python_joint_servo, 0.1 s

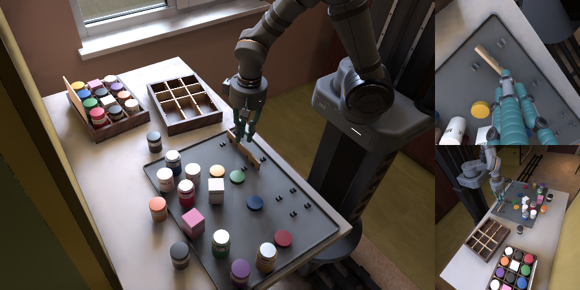R joints -41 86 22 126 -9 36 34, 387 -104 73, 0 0 -100, -100 -3 0, 25. Torso joints 717. Camera 853 464 779, -38 -58 -72, -84 53 2
arm.servo_j([-0.708, 1.493, 0.383, 2.207, -0.160, 0.636, 0.588])
arm.gripper.move(0.025)
torso.move(0.717)

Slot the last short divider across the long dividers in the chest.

arm.servo_j([-0.728, 1.496, 0.395, 2.221, -0.159, 0.609, 0.645])
